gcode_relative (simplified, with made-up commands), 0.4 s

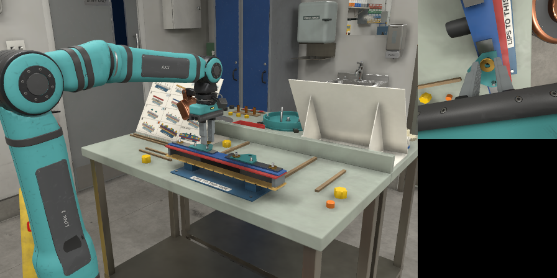R 542 -102 123, 0 0 -100, -97 26 0, 24. Base. Camera -461 -635 477, 85 44 -30, 46 -89 -3

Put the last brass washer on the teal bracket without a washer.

G91 G1 X0.1 Y1.1 Z-3.0 A0.0 B0.0 C0.0 S1.2
